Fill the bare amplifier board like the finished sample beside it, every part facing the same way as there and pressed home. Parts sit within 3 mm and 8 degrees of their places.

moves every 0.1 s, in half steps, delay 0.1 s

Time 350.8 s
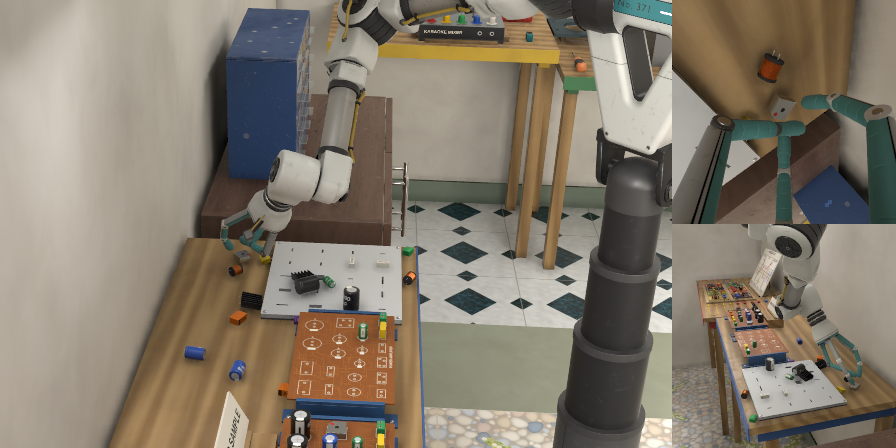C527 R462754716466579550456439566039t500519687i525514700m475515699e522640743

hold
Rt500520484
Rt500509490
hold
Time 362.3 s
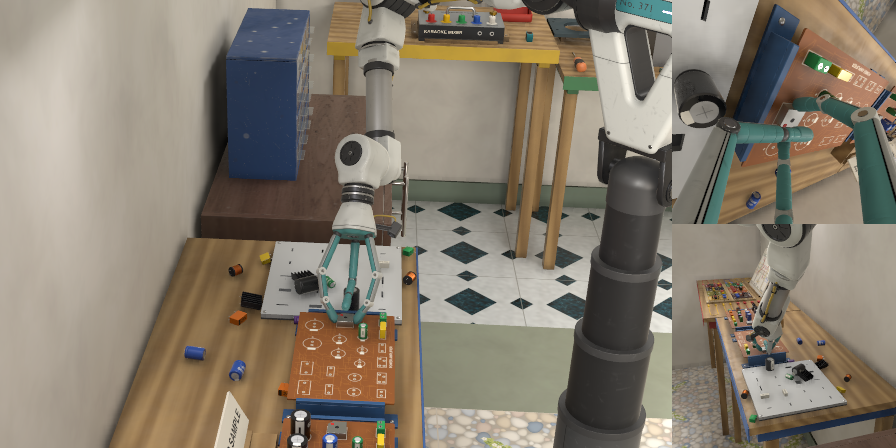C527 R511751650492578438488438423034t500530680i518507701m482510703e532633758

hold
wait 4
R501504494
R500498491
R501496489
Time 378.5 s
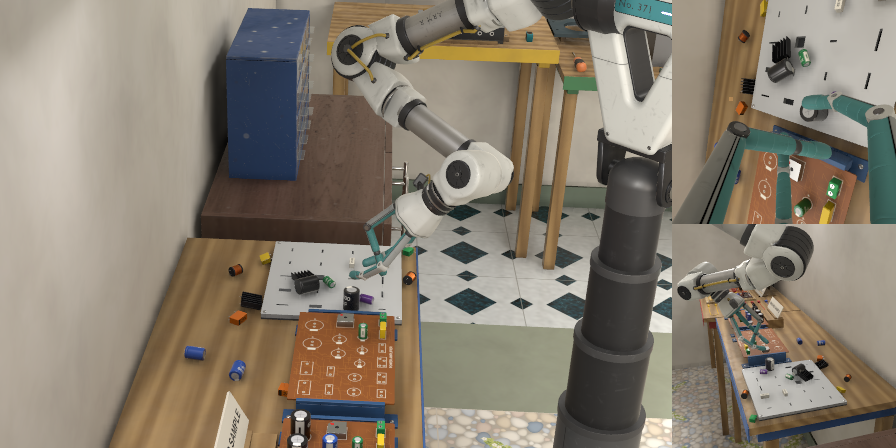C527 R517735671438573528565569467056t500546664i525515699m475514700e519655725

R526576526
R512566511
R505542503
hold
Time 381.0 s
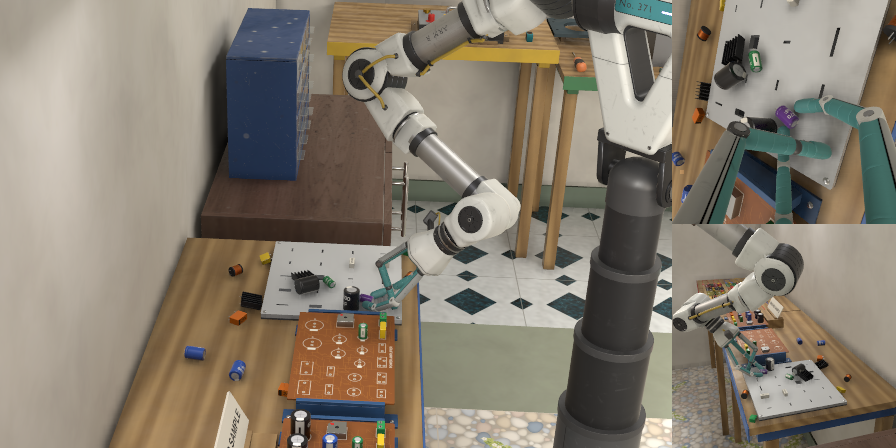C527 R522756676437572529565569470044t500546664i517509699m483509699e525664724

Ri488494500m512494500
Ri481491495m519490495
hold
Ri487496495m514496495
Ri487499496m513501496
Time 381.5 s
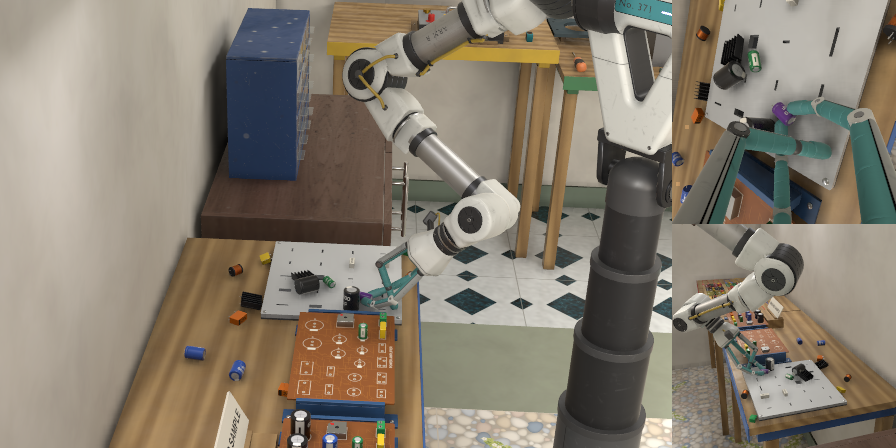C527 R522756676437572529566569470034t500546664i512503699m488502699e525664724

hold
hold
Rm513499496
hold
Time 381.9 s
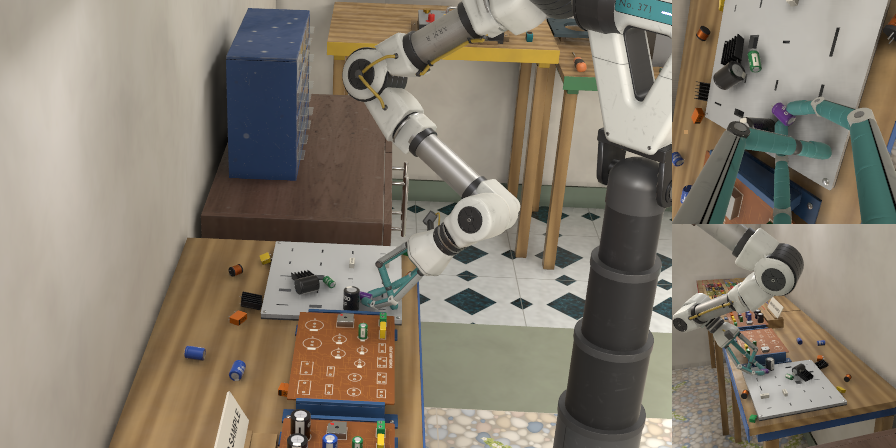C527 R522756676437572529566569470034t500546664i511503699m488503699e525664724

hold
R501476498
R500450496e488476509
R500424484495502502500e482468511
R495412468487504502500
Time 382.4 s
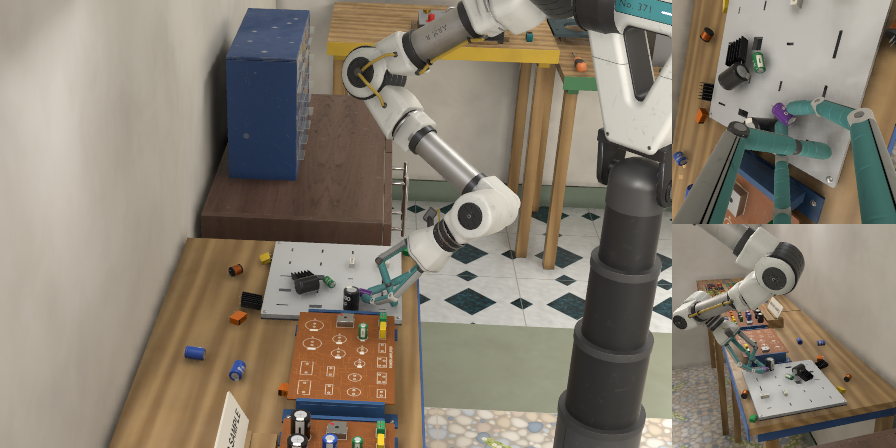C527 R522753676437572529566569470034t500546664i511503699m488503699e524663724

R478420442469512501500
R459436417453522498500
R447454403437530497500
R441464402430534495500
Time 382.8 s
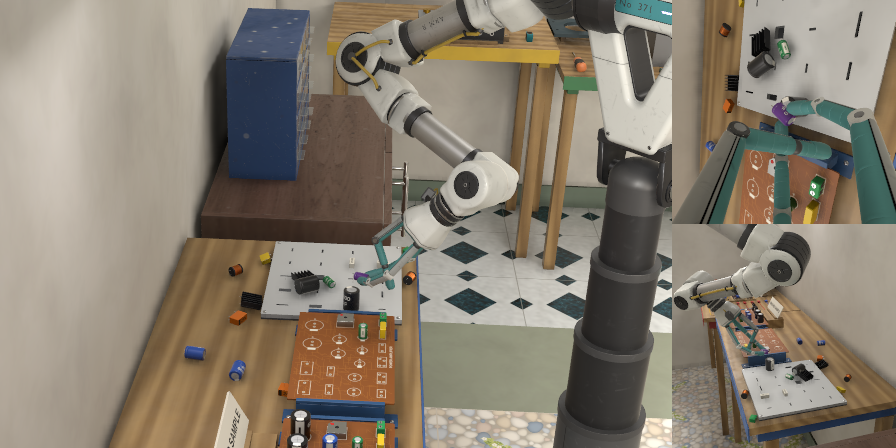C527 R518740667439576522563564456034t500546664i511503699m488503699e521657726

R443472410425536490500
R449478420422538488500
R458484432419542481500
R468488443419544477500
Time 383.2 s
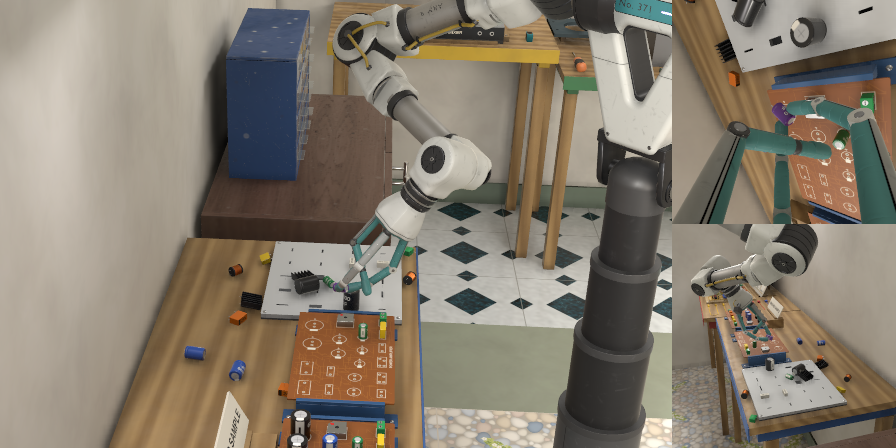C527 R509736650445584500552534422034t500546664i511504699m488503699e520651731

R480494454419544473500e515442571
R496500463419544468500
R517506470421544465500
R541510477422542458500
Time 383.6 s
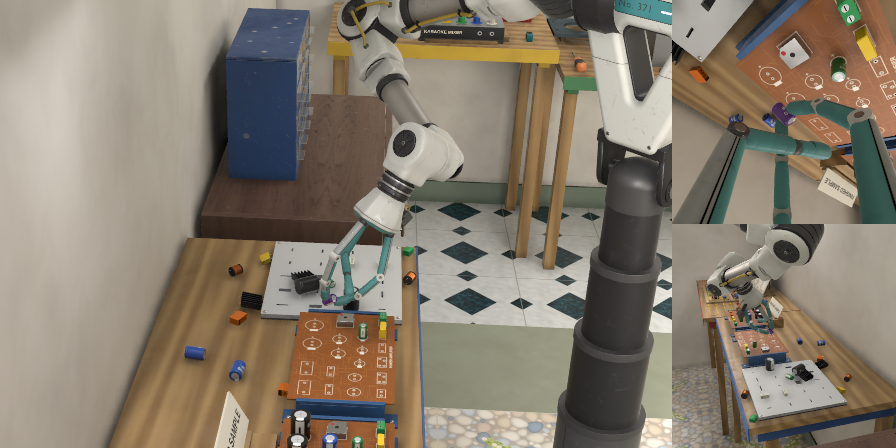C527 R505735639454584473529486406034t500546664i511504699m488503699e522643742

R561516482424540455500
R573522481428538452500
R561528477437534453500
R543532474447526456500
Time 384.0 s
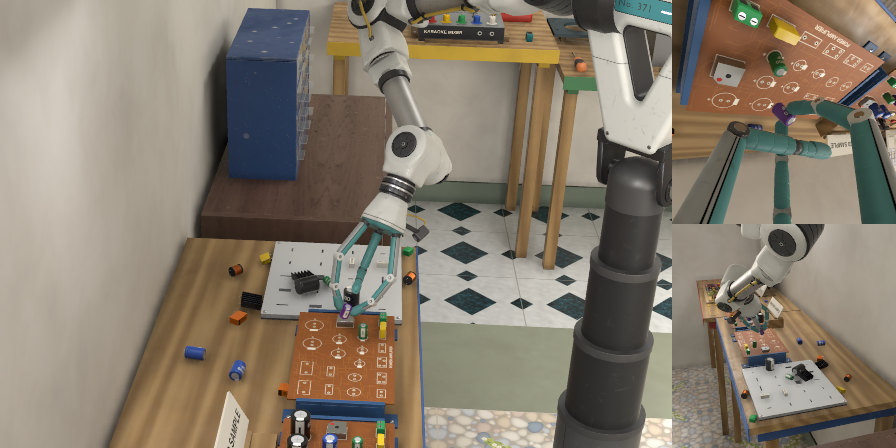C527 R513737633464576446498442419034t500546664i511504699m488503699e527640750

R523538472463518468500
R510542474
R505530480491504492500
hold
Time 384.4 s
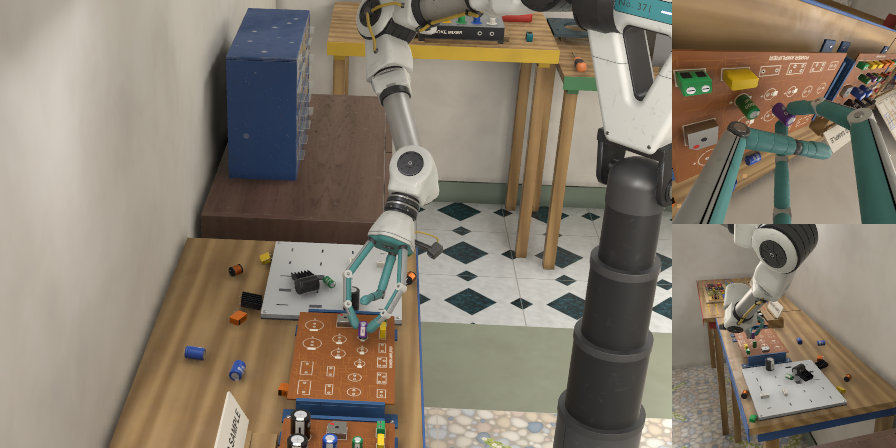C527 R519743628471568433475427437034t500546664i511503699m488503699e532646752

hold
hold
hold
R500500500500490500500
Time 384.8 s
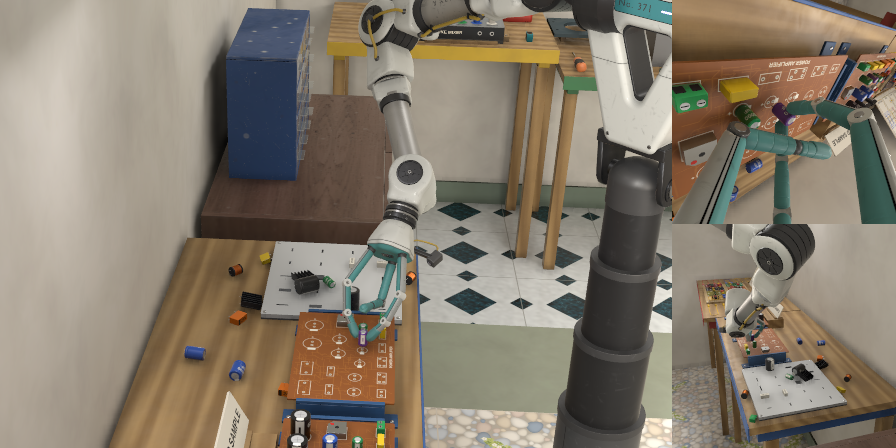C527 R518745627471567432474426438034t500546664i511504699m488503699e532649751

R497504501498480499500e494482503
R495506502498482499500
R497506501500488500500
R503504499
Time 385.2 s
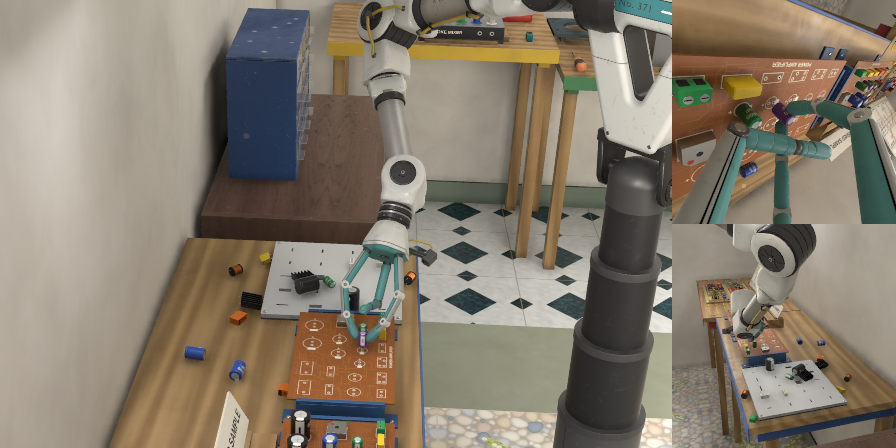C527 R518746627477567429478426437034t500546664i511504699m488503699e532647751

hold
R504504500
R504506500
hold
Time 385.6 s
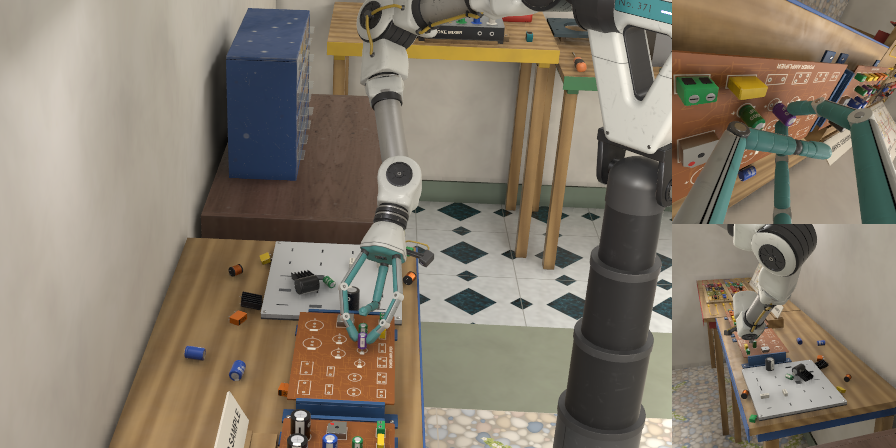C527 R518747627478567429480426436034t500546664i511504699m488504699e531647751

R503502499
hold
hold
R503504499
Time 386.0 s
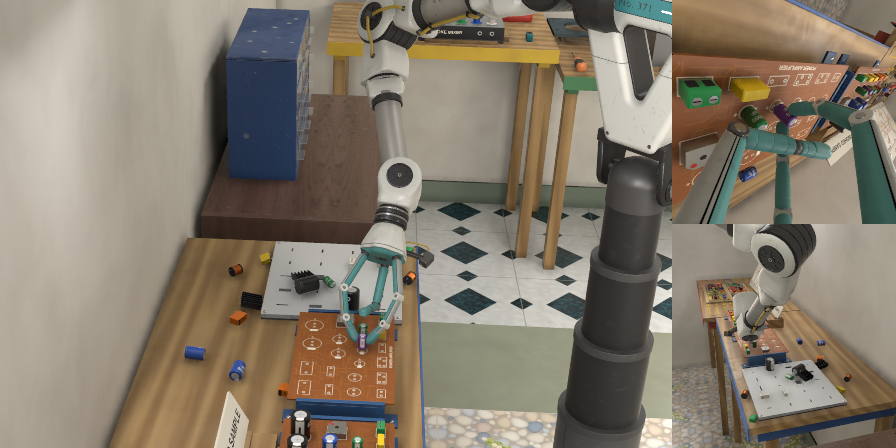C527 R518748627478567429480426436035t500546664i511506699m488505699e532647751

R503506499
R503506499
hold
R503504499
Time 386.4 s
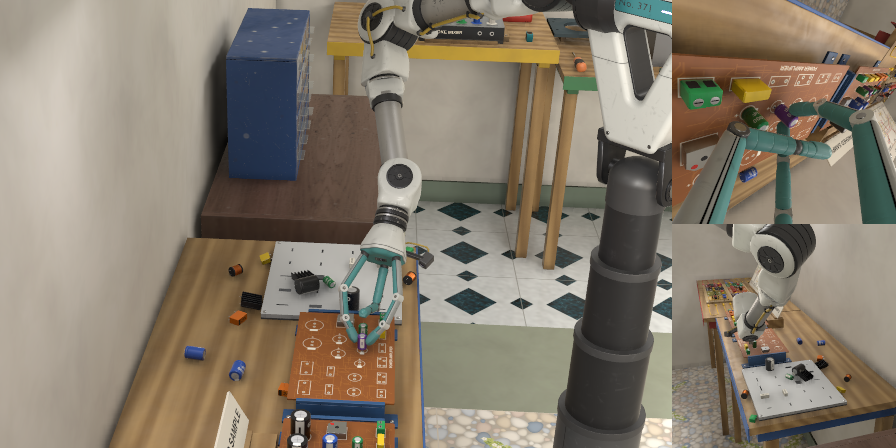C527 R518748627478567429480425436035t500546664i511507699m488506699e532648751

hold
hold
R503506499
hold
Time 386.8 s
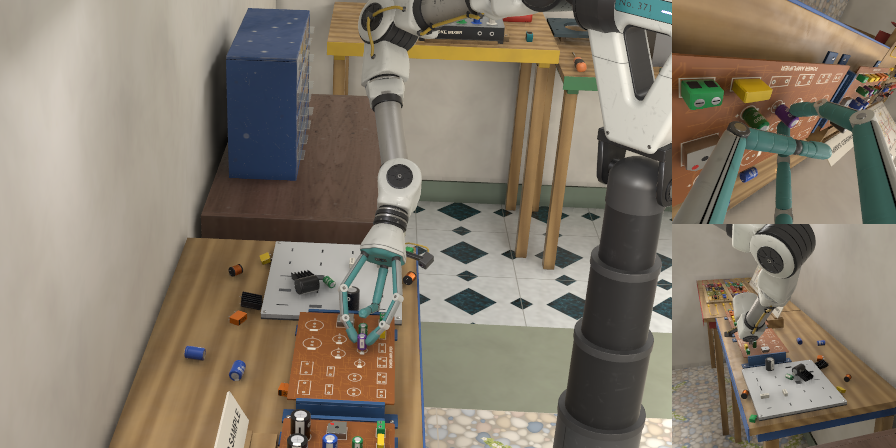C527 R518748627478567429480425437035t500546664i511507699m488506699e532648751

R504506500
hold
hold
R504504498
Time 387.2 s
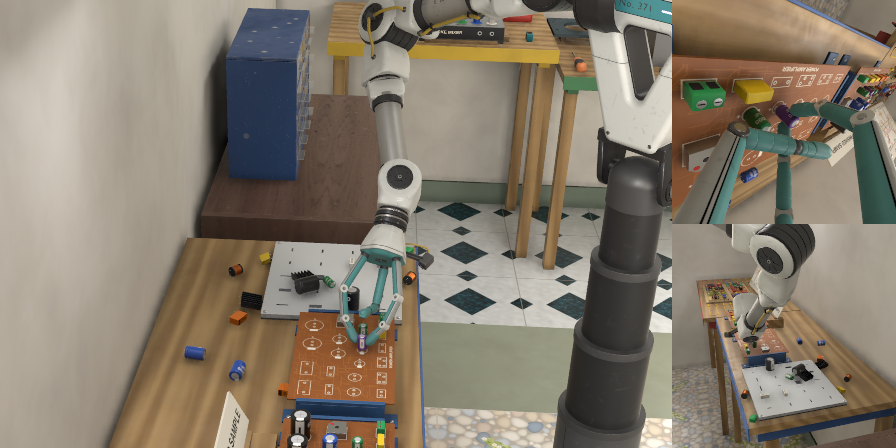C527 R518748627478567429480425437036t500546664i511508699m488507699e532648751

hold
hold
Ri479486490m522487490
hold
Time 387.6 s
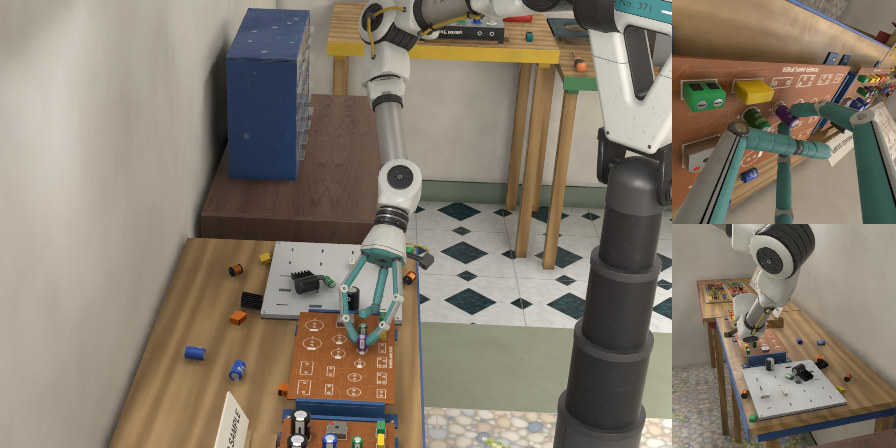C527 R518748627478567429480425437036t500546664i511508699m488507699e532648751

Rm521489491
Ri480492492m520493493
hold
hold
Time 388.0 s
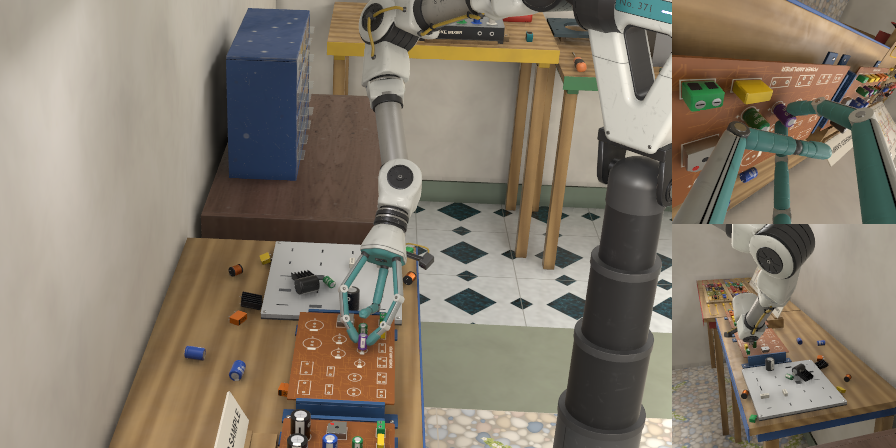C527 R518748627478566429480425437033t500546664i511504698m489503698e532648751

hold
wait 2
R502508497
R502510497
R502512497
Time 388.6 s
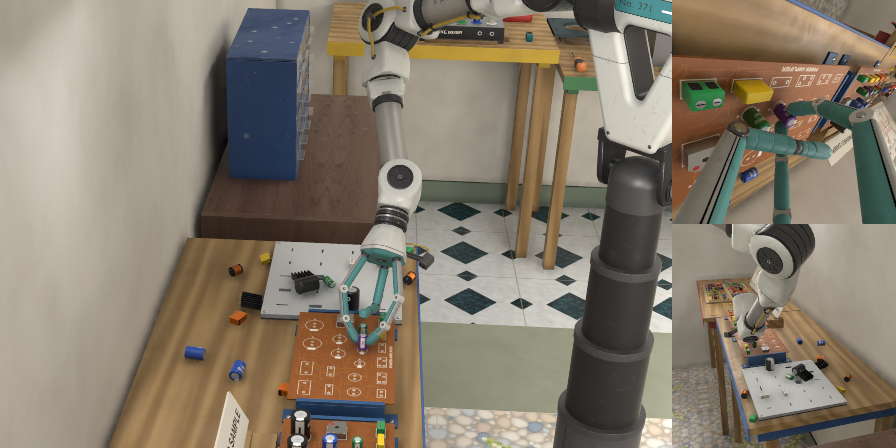C527 R518748627478566429480425437033t500546664i511504698m489503698e532648751

R504514498
hold
hold
hold
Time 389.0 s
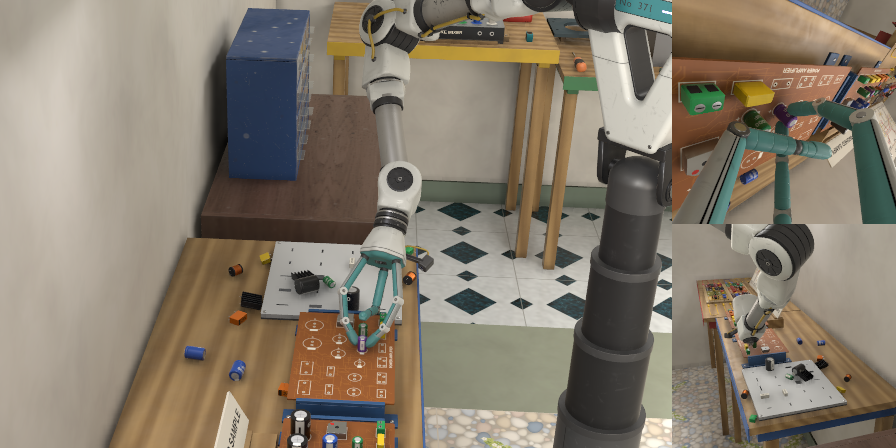C527 R518749627478566429480425437034t500546664i511505698m489504698e532649751

R500496496
R499488493
R499486493
hold
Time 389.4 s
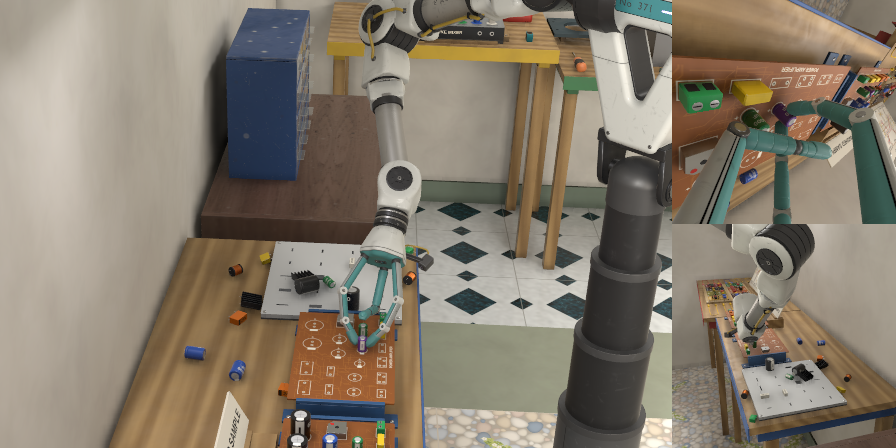C527 R518749626478567429480425436033t500546664i511503698m489502698e532648751

hold
R504494498
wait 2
Ri512507500m489507499
Ri510506498m491506497
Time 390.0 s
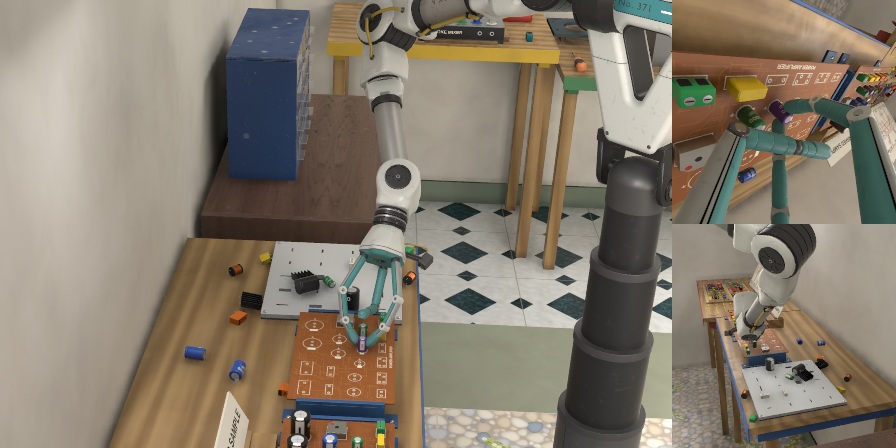C527 R518748626478567429480426436033t500546664i511500698m489499698e531648750

Ri509506497m491506497
Ri509507500m489508501
Ri503506503m495507503
Ri500505504m499505504
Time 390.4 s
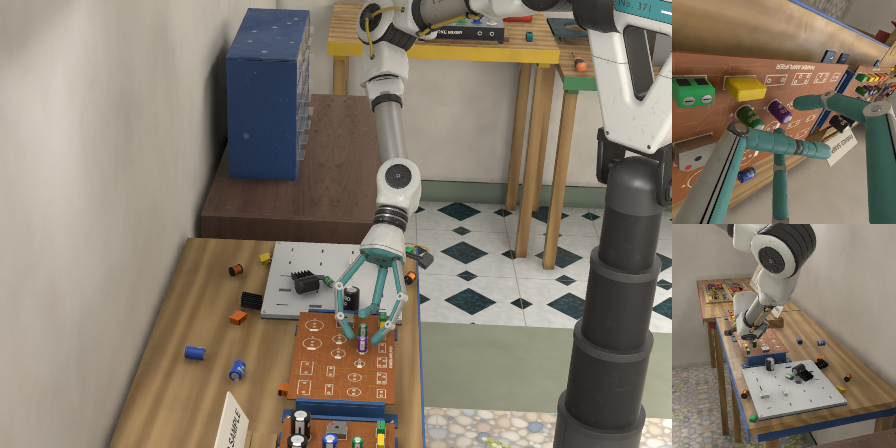C527 R518748626478567429480426436048t500546664i522507695m479506695e531648751

Rm503502503
Ri497500501
Rm502500500
Ri499500500m501500500
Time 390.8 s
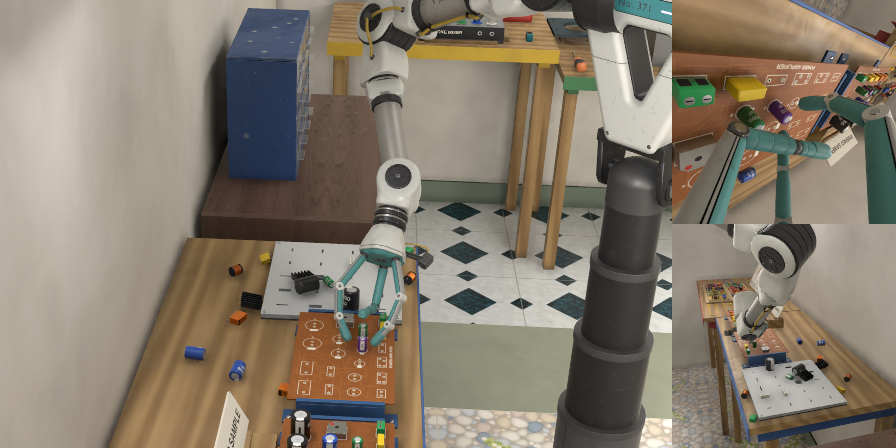C527 R518748626478567429480426436051t500546664i522512699m478512700e531648751

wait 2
R495478497503498506500
R486462497509494512500
R470452497523486529500
R453454498536478541500
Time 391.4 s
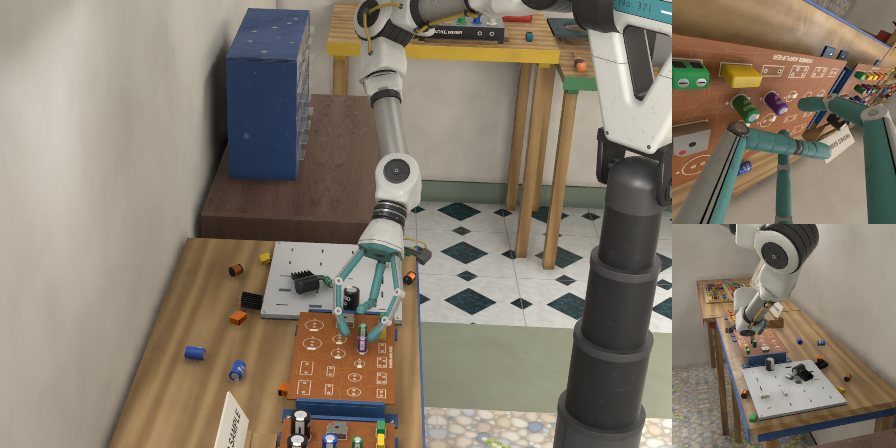C527 R516744626477568431484427434050t500546664i521512699m478512699e530646750

R434462499550470554500
R420470503559464559500
R411478503565460560500
R405484501567458556500
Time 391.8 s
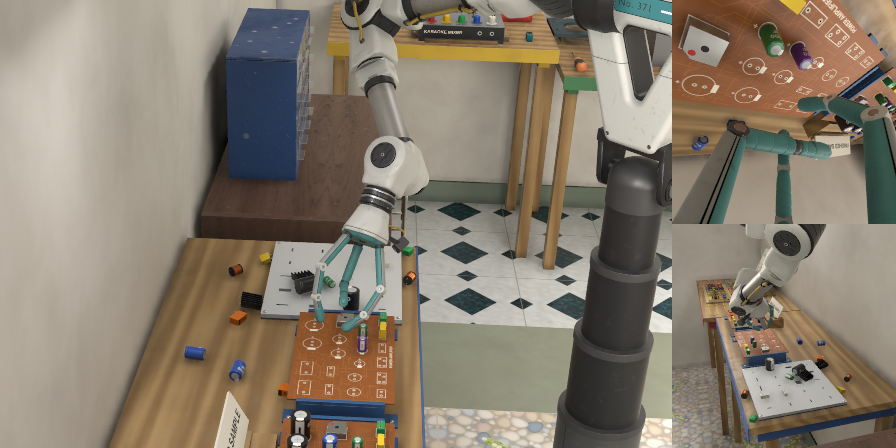C527 R503739627465576446517448416050t500546664i521512699m478512699e523640745

R401490501571458554500
R396496501573458550500
R396502501573458546500e462506421
R394508500575458542500e463506415
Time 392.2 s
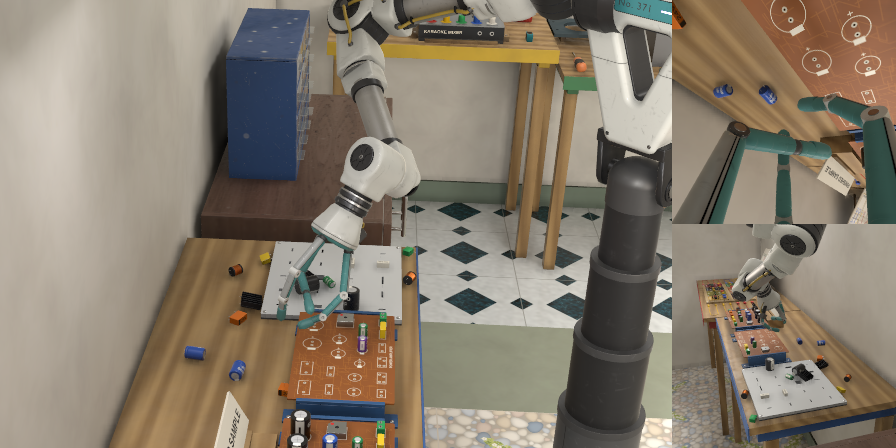C527 R485738628451581468549495413050t500546664i521512699m478512699e517641735

R397514499577458539500e465508407
R398518497579458535500
R402524498582458533500
R407532498583460528500
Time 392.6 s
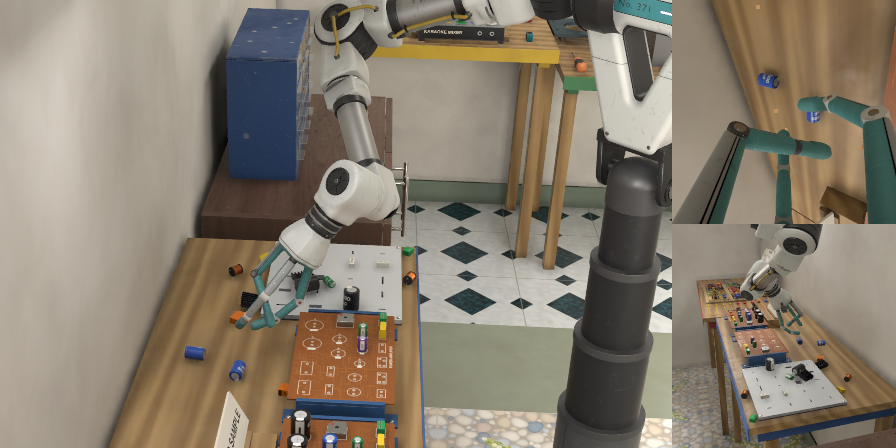C527 R465741630439578490564542436050t500546664i521512699m478512699e511642720

R420536499578466524500
R436538499568472518500
R454538499552478513500
R470534499535486508500
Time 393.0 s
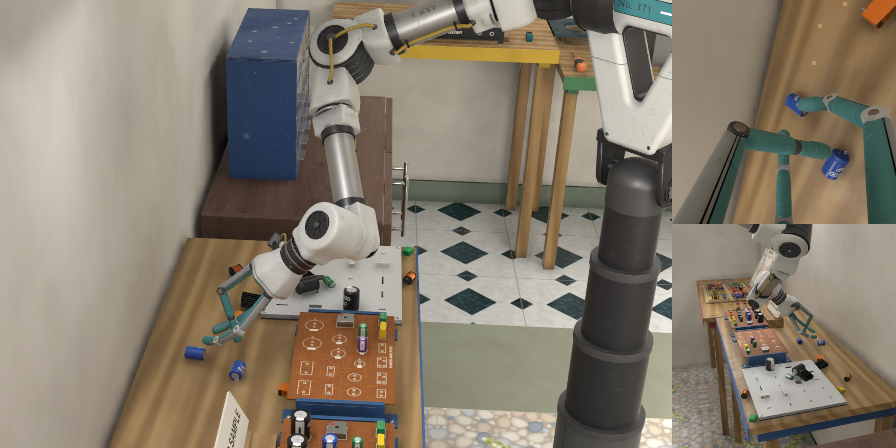C527 R451747631429569510566571475050t500546664i521512699m478512699e509646701

R486524501519492504500
hold
hold
hold
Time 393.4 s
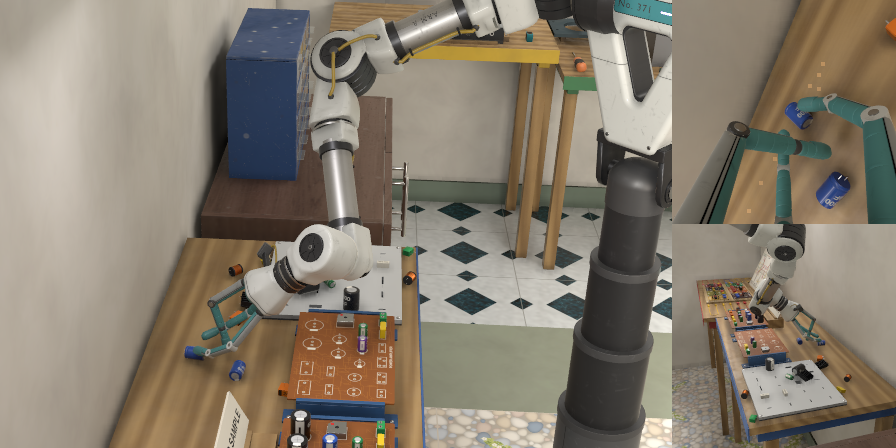C527 R448751631427566515565575487050t500546664i521512699m478512699e510649694

hold
Rt500481517
hold
Rt500483515
Rt500493506
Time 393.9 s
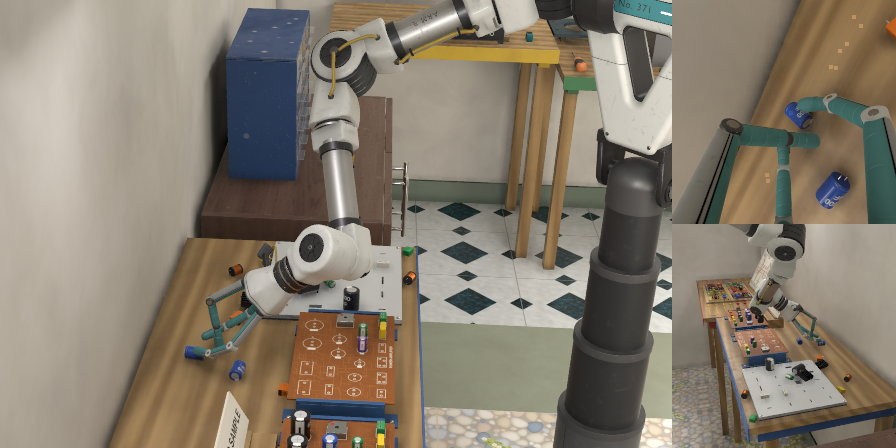C527 R448752631427566515565575487040t500530678i521512699m478512699e510649694

hold
hold
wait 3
R503512499501498503500
R503526499502498505500
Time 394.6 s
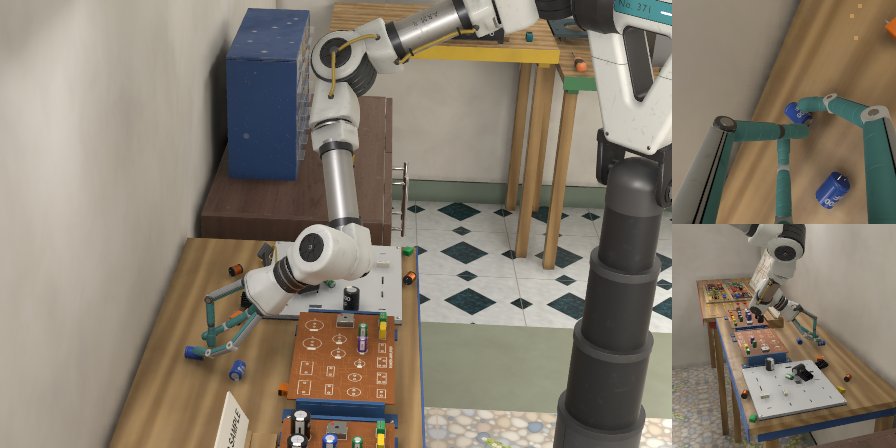C527 R448751631427566515565575487036t500524684i521512699m478512699e510649694

R504532500502498505500e510518483
R504528500
R502518501
hold
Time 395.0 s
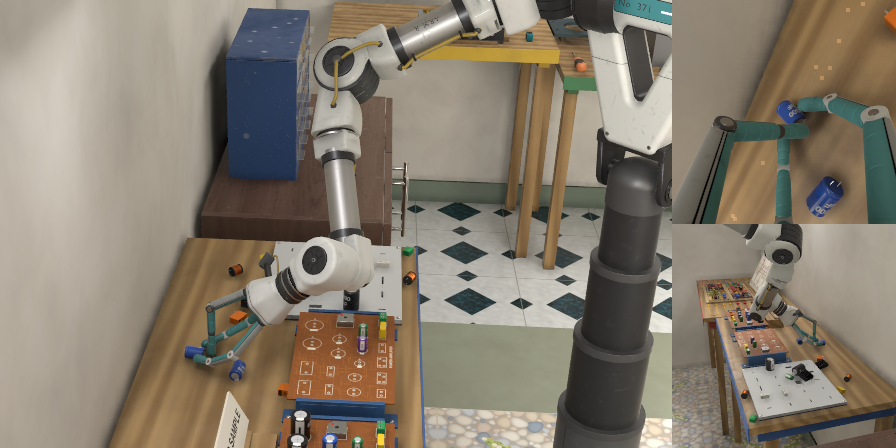C527 R448756631425564514563577488036t500524684i521512699m478512699e511652692

R503502499
hold
hold
hold
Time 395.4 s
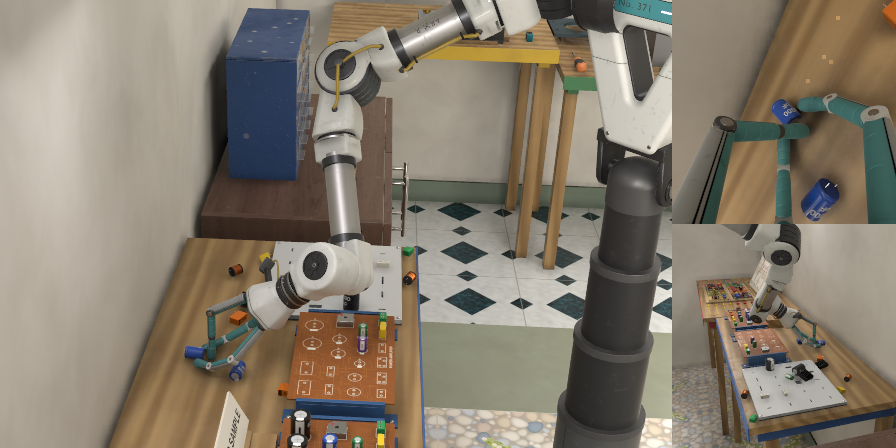C527 R448758631425564514563577488036t500524684i521512699m478512699e512653691

Ri488493501m513493501
hold
Ri487493500m514493500
Ri484493497m516493497
Ri481494496m519493495
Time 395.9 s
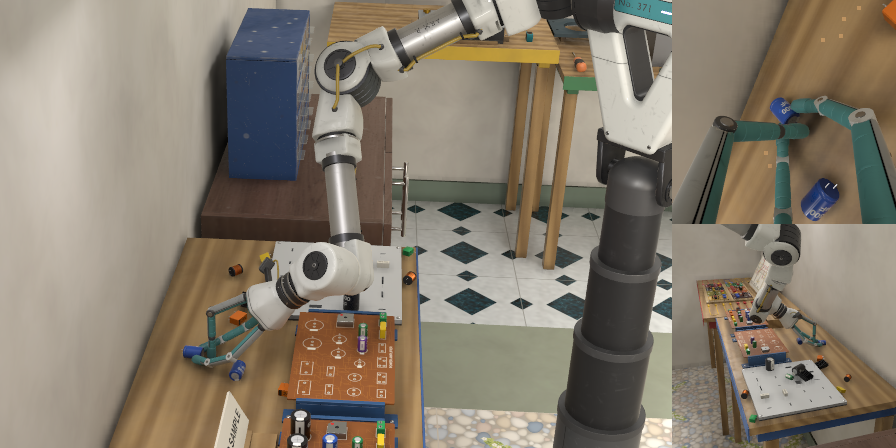C527 R448758631425564514563577488025t500524684i515506702m485506702e512653691

hold
Ri482497495m518497495
Rm518499495
hold
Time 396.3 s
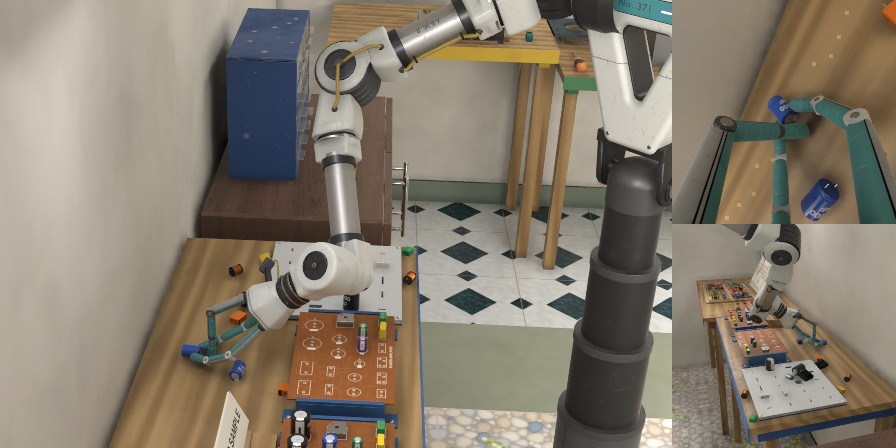C527 R448758631425564514563577488023t500524684i515504703m486502702e512653691

hold
R509484500489504499500
R516470500477510496500
R530458501458518492500
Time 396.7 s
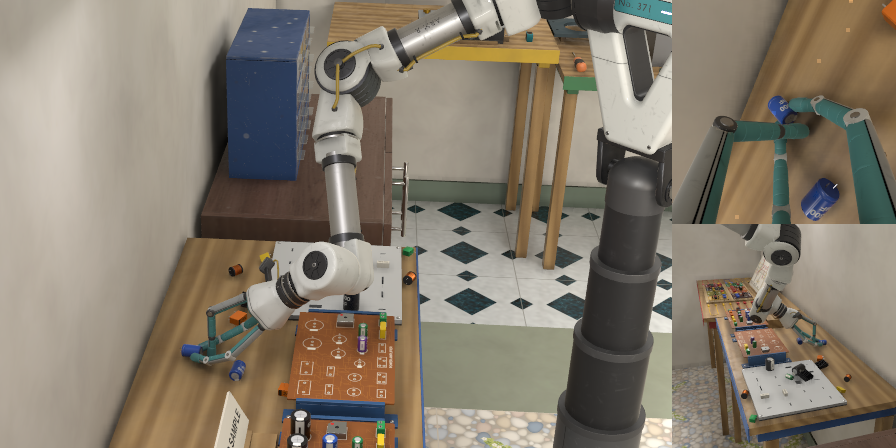C527 R448758631425565514563576487023t500524684i515504703m486503702e511653692

R543454501444526489500
R560452500432534487500
R573452497425538483500
R584454497423542477500
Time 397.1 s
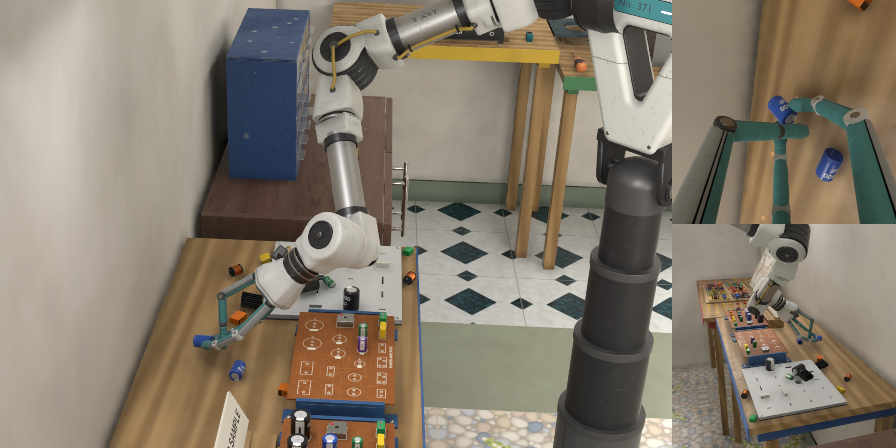C527 R455751631430571504563564457023t500524684i515504703m486503702e511649704

R590458496423544474500e515480596
R594464496423546470500e519482589
R597472495425546467500e522484584
R599476496427546463500
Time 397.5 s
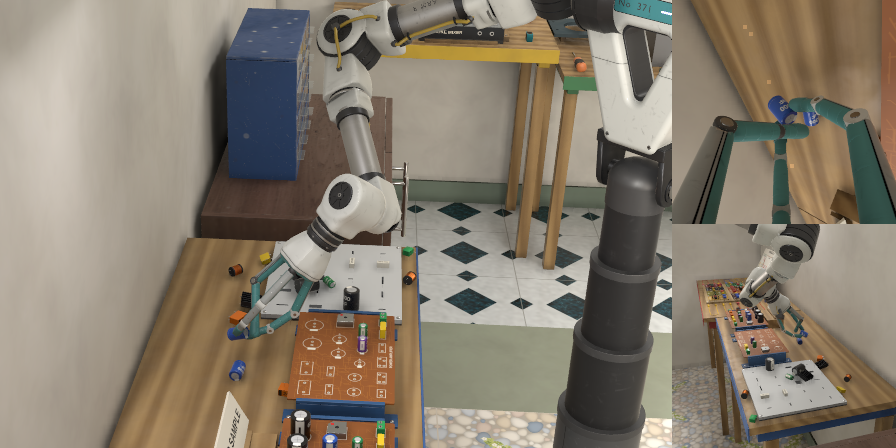C527 R470745629439578486554527420023t500524684i515504703m486503702e513646720

R599482496430546461500
R599484496432546457500
R597488495433548455500
R593492495435548449500
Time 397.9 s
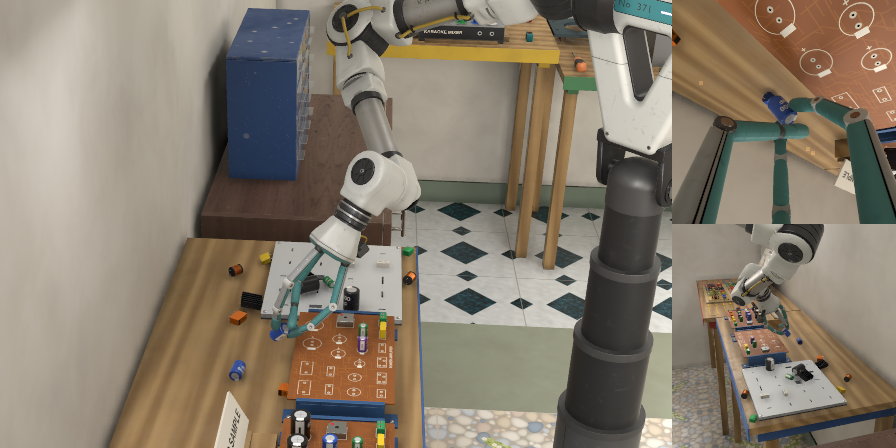C527 R487742627451581467530480407023t500524684i515504703m486503702e518645733

R587498496436546447500
R572500499443542447500
R560504500451536452500
R541504500463530460500
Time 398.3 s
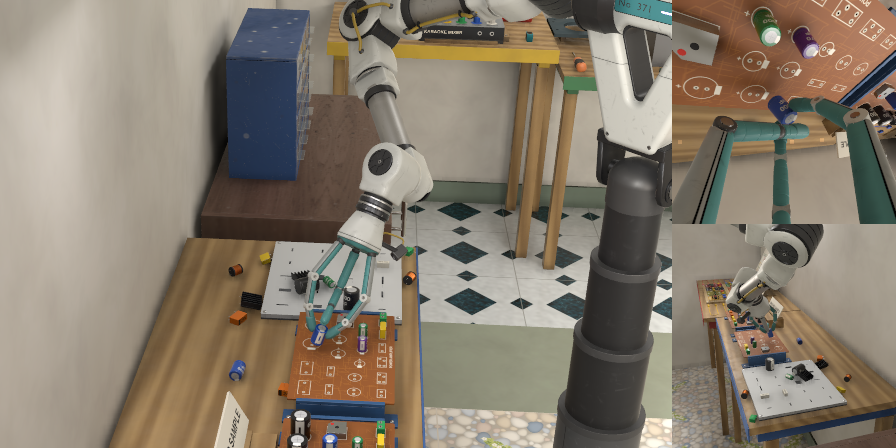C527 R502741625463577449493443418023t500524684i515504703m486503702e523645742

R531508499471522470500e515496522
R516504500483512481500e508494514
R509502500492506491500e502494508
hold
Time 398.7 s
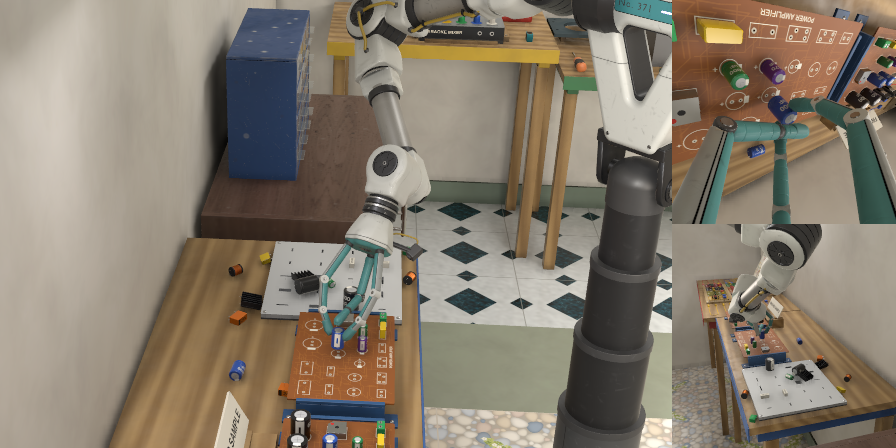C527 R508742625470574440470432433023t500524684i515504703m486503702e526645746

R503498499
hold
hold
R501498498503492499500
R498500499504486500500
